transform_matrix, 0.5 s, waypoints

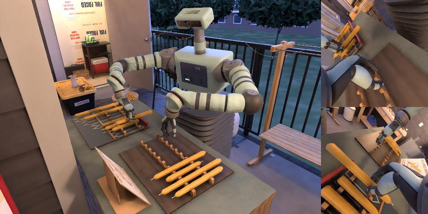R 524 -96 940, -3 -15 -99, 15 98 -15, 15, tips 11 25 104, 17 52 105, 3 53 105. L 476 149 921, 7 29 -96, 7 95 29, 28, tips 13 -19 105, 18 -60 106, 4 -60 105. Base. Camera 1080 711 1468, -63 -64 -44, -70 71 -4
right matrix: -0.988 0.148 -0.032 0.524 0.152 0.977 -0.151 -0.096 0.008 -0.154 -0.988 0.940; gripper: 0.015; thumb: 0.011 0.025 0.104; index: 0.017 0.052 0.105; middle: 0.003 0.053 0.105
left matrix: -0.995 0.069 0.069 0.476 0.086 0.954 0.286 0.149 -0.046 0.290 -0.956 0.921; gripper: 0.028; thumb: 0.013 -0.019 0.105; index: 0.018 -0.060 0.106; middle: 0.004 -0.060 0.105
base: 0.000 0.000 0.000

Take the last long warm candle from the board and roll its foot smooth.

right matrix: -0.983 0.156 -0.099 0.550 0.168 0.978 -0.120 -0.233 0.078 -0.135 -0.988 0.938; gripper: 0.000; thumb: 0.013 0.044 0.098; index: 0.017 0.038 0.100; middle: 0.003 0.047 0.103
left matrix: -0.986 0.145 0.076 0.525 0.163 0.918 0.362 0.230 -0.018 0.370 -0.929 0.924
